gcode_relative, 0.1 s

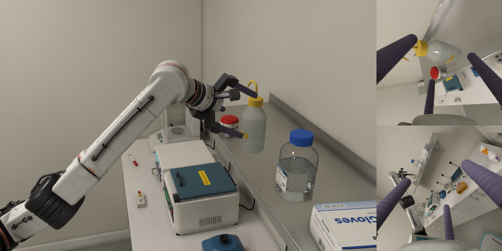R 541 -337 1446, 61 79 -7, 75 -61 -26, 116. L 651 602 1651, 38 77 -52, 38 -64 -66, 116. Camera 983 -189 2014, -48 77 -43, 85 52 -2

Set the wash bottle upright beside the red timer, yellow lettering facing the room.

T2 G91 G1 X-8.4 Y-6.1 Z7.7 A-2.0 B1.0 C-2.4 S115.9
